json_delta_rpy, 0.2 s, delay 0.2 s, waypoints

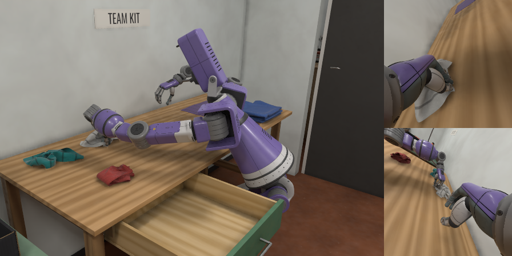R 454 -297 968, 20 17 -97, 72 64 26, 31, tips 15 24 124, 21 70 125, 4 70 125, -12 70 122. L 663 -5 816, 1 -6 -100, -9 99 -6, 0, tips 14 -38 125, 21 -52 126, 4 -52 126, -13 -47 122. Base. Camera -69 1446 1491, 19 -92 -35, -98 -21 3

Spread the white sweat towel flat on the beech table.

{"right": {"position": {"x": 0.7, "y": 0.5, "z": -0.1}, "rotation": {"roll": -0.2, "pitch": 0.2, "yaw": 0.3}, "grip": 0.34, "thumb": {"thumb_x": -0.2, "thumb_y": 0.0, "thumb_z": 0.0}, "middle": {"middle_x": 0.0, "middle_y": -0.2, "middle_z": -0.1}, "ring": {"ring_x": 0.0, "ring_y": 0.2, "ring_z": 0.0}}, "left": {"position": {"x": -0.5, "y": 0.0, "z": -1.2}, "rotation": {"roll": 0.1, "pitch": 0.3, "yaw": 0.0}, "thumb": {"thumb_x": 5.1, "thumb_y": -37.6, "thumb_z": -18.8}, "index": {"index_x": -2.4, "index_y": 22.3, "index_z": -11.1}, "middle": {"middle_x": 0.7, "middle_y": 10.1, "middle_z": -5.8}, "ring": {"ring_x": 0.0, "ring_y": 0.1, "ring_z": 0.0}}, "base": {"forward": 0.2, "left": 0.1, "turn_left": 0.0}}
